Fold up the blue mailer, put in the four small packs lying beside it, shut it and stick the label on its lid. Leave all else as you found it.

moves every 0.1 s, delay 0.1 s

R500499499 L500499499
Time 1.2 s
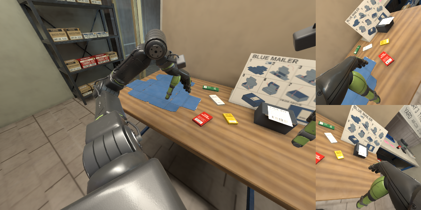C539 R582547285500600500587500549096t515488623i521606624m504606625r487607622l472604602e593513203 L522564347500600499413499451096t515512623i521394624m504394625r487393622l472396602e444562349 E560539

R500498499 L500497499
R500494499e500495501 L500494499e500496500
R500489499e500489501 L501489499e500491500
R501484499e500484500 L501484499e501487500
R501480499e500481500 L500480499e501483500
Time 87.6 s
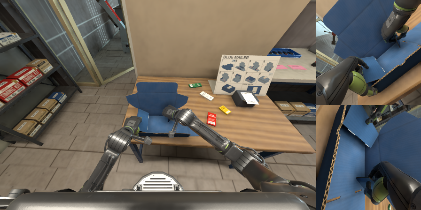C550 R519646346525589537419498559000t517537605i519551608m506545562r489543556l478542551e587615270 L473636322503598521488522403045t515494625i515413626m506456565r490460558l479460552e428630235 E500550

L501504506488499501500t501491500i500508500m500499498r500499499l500499499e503499528
L500505506488499502500t501491500i500508500e499497530
L498506506489499502500r500499499e498497526
L497508505490499501500t502494499i500505499r499499499l500499500e500498519
L496510504492499501500t501496499i499501499
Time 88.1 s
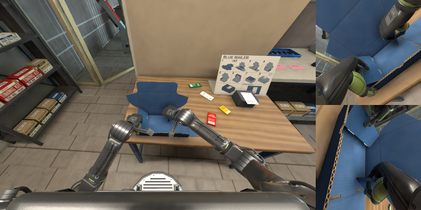C550 R519646346525589537419498559000t517537605i519551608m506545562r489543556l478542551e587615270 L474637323501600505487505401041t514493625i516418626m506455563r490458556l478459551e428629247 E500550

L495509503494499501500t502497500i499499500m500500502r500499501l501500501
Lt501497500i498497500m500501503r500500503l501501502
Lt501498500m500501504r500501504l501502503
Li498496500m500501504r500501504l500501504
Lt502499500m500500504r500501503l500501503
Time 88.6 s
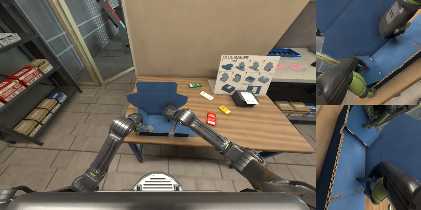C550 R519646346524589537419498559000t517537605i519551608m506545562r489543556l478542551e586615270 L474637324501600501486501401042t514494624i517418625m506456566r490459559l479460553e428629248 E500550

L494504501502500501500m500500504r500501503l500501503
L493500500507502500500t501499500i498496500
L493496498511502499500t500501500i498497500m500500505r500500502l500500502
L494493498513501498500t500502500i498495500r500500502
L496495498511500498500i498496500r500500502l500500502
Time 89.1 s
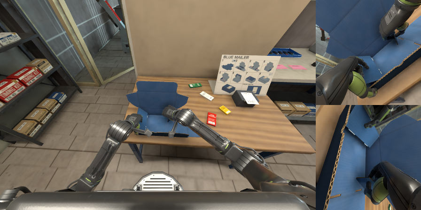C550 R519646345525590537419498559000t517537605i519551608m506545562r489543556l478542551e587615270 L473636323502599514484514402045t515494624i516413626m506456573r490459563l478461557e423629240 E500550

L498497500508500499500i498497499r500500502
L499499502505500499500
L500500505l501500501
L500500506i500501500
L500500506i501501501
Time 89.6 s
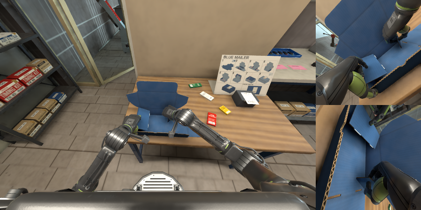C550 R519646346525590537419498559000t517537605i519551608m506545562r489543556l478542551e587615270 L472635324504597525484525404049t515496624i514409625m506456574r490459566l478461559e422628236 E500550

L500500504499500501500i501502501
L500500503498500501500
hold
L500501502t500497501
Lt499497501
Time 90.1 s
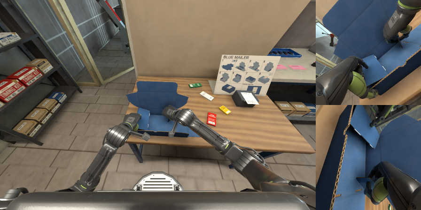C550 R519646346525590537419498559000t517537605i519551608m506545562r489543556l478542551e587615270 L472635326503597523484523404049t515497624i515411626m506456574r490459566l479461559e422628239 E500550

Li501501500
hold
Lt500497500
hold
L499500501
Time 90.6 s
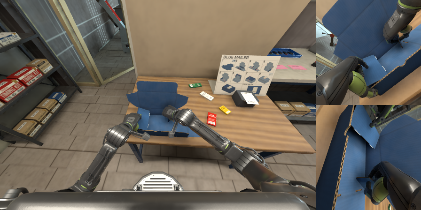C550 R519646346525590537419498559000t517537605i519551608m506545562r489543556l478542551e587615270 L472635326503597523484523404048t515496625i515411625m506456574r490459566l479461559e423628239 E500550

L498500500
L498499500501501500500
Li499501500
L499499501502500499500
Lt499498499i499500500
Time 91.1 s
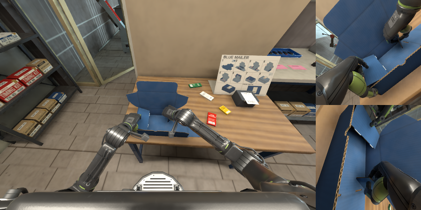C550 R519646346525590537419498559000t517537605i519551608m506545562r489543556l478542551e587615270 L472635326504597524483524404047t516495625i515411626m506456574r490459566l479461559e421628238 E500550

L499500500
L499500501499500500500
Lt498499500
hold
hold
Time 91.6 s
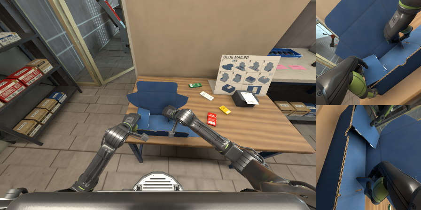C550 R519646346525590537419498559000t517537605i519551608m506545562r489543556l478542551e587615270 L471635326504597524484525404047t515495624i515411626m506456574r490459566l479461559e421628238 E500550

L500501502496499501500
L500503503492499502500
L500505505489499502500
L500506505488500502500
L499507505489500502500
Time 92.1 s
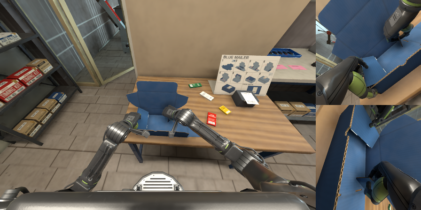C550 R519646346525590537419498559000t517537605i519551608m506545562r489543556l478542551e587615270 L472636327502599513484514402048t514496624i515410625m506456574r490459566l479461559e424628245 E500550

L499508504490499501500t500499500
L497509503491499501500
L496508503493499501500t501498501
L497506502t501498501
Lt502498501
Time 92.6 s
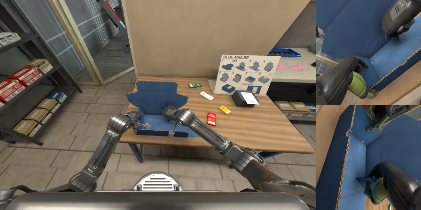C550 R519646346525590537419498559000t517537605i519551608m506545562r489543556l478542551e586615270 L471638327500600500484500401049t514496624i516410625m506456574r490459566l479461559e426628250 E500550

Li499502500
Lt502497500
Lt501505500i498494500
L498502499500502500500t501507500i498493500
L497502497501504500500t502508499i498491499
